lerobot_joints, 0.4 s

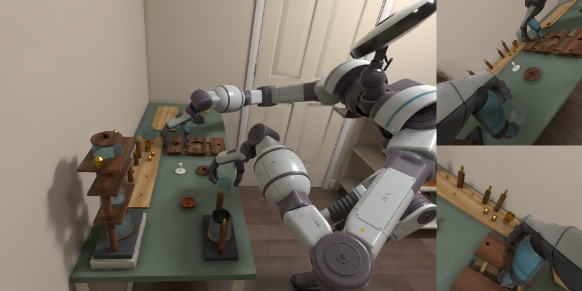R joints 81 54 -52 97 46 -66 38, 829 -339 28, 1 -1 -100, 100 0 1, 73, tips 21 11 153, 33 105 155, 9 105 155. L joints 87 40 -69 129 36 -87 60, 610 14 58, 0 1 -100, -95 32 0, 61, tips 21 -17 153, 33 -99 155, 9 -99 155. Torso joints 383. Base. Camera 745 845 679, -10 -87 -49, -99 7 8
{"right_j1.pos": 81.1, "right_j2.pos": 53.8, "right_j3.pos": -52.1, "right_j4.pos": 97.3, "right_j5.pos": 45.5, "right_j6.pos": -66.1, "right_j7.pos": 38.1, "right_grip.pos": 61, "right_thumb_x.pos": 21.3, "right_thumb_y.pos": 11.4, "right_thumb_z.pos": 153.3, "right_index_x.pos": 33.2, "right_index_y.pos": 104.7, "right_index_z.pos": 154.6, "right_middle_x.pos": 8.6, "right_middle_y.pos": 104.9, "right_middle_z.pos": 154.8, "left_j1.pos": 87.0, "left_j2.pos": 39.7, "left_j3.pos": -69.0, "left_j4.pos": 129.0, "left_j5.pos": 35.6, "left_j6.pos": -86.6, "left_j7.pos": 60.1, "left_grip.pos": 51, "left_thumb_x.pos": 21.4, "left_thumb_y.pos": -17.1, "left_thumb_z.pos": 153.4, "left_index_x.pos": 33.4, "left_index_y.pos": -98.8, "left_index_z.pos": 155.0, "left_middle_x.pos": 9.3, "left_middle_y.pos": -98.5, "left_middle_z.pos": 154.7, "t1.pos": 382.7, "forward.pos": 0.0, "left.pos": 0.0, "turn_left.pos": 0.0}

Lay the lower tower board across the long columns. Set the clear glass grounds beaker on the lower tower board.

{"right_j1.pos": 80.8, "right_j2.pos": 53.7, "right_j3.pos": -52.1, "right_j4.pos": 97.1, "right_j5.pos": 45.3, "right_j6.pos": -65.8, "right_j7.pos": 38.1, "right_grip.pos": 46, "right_thumb_x.pos": 21.4, "right_thumb_y.pos": 18.9, "right_thumb_z.pos": 153.3, "right_index_x.pos": 33.3, "right_index_y.pos": 100.7, "right_index_z.pos": 154.7, "right_middle_x.pos": 8.6, "right_middle_y.pos": 100.9, "right_middle_z.pos": 153.8, "left_j1.pos": 86.7, "left_j2.pos": 39.7, "left_j3.pos": -69.1, "left_j4.pos": 128.9, "left_j5.pos": 35.2, "left_j6.pos": -86.2, "left_j7.pos": 60.0, "left_grip.pos": 39, "left_thumb_x.pos": 21.5, "left_thumb_y.pos": -24.0, "left_thumb_z.pos": 153.4, "left_index_x.pos": 33.2, "left_index_y.pos": -89.8, "left_index_z.pos": 155.0, "left_middle_x.pos": 9.2, "left_middle_y.pos": -90.2, "left_middle_z.pos": 154.6, "t1.pos": 382.7, "forward.pos": 0.1, "left.pos": 0.0, "turn_left.pos": 0.0}
